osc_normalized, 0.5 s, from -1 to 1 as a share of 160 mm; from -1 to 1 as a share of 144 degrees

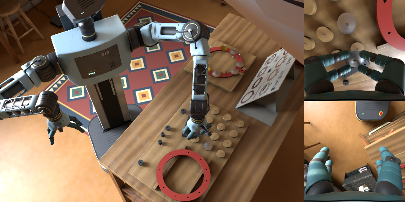R 356 -241 215, 0 0 -100, 0 100 0, 112, tips 19 -66 131, 19 66 131, -19 66 131, -19 -66 131. L 518 300 51, 1 1 -100, 14 -99 0, 17, tips 18 17 109, 19 -16 109, -19 -15 108, -19 15 109. Base. Camera 1077 -71 1248, -56 17 -81, 39 92 -7

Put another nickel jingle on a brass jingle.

[0.000, 0.000, 0.000, 0.000, 0.000, 0.000, -1.00, 0.000, 0.000, 0.000, 0.000, 0.000, 0.000, 0.000, 0.000, 0.000, 0.000, 0.000, 0.000, -0.526, 0.509, 0.110, 0.001, 0.000, -0.003, 0.96, 0.000, 0.000, 0.000, 0.000, 0.000, 0.000, 0.000, 0.000, 0.000, 0.000, 0.000, 0.000, 0.000, 0.000, 0.000]
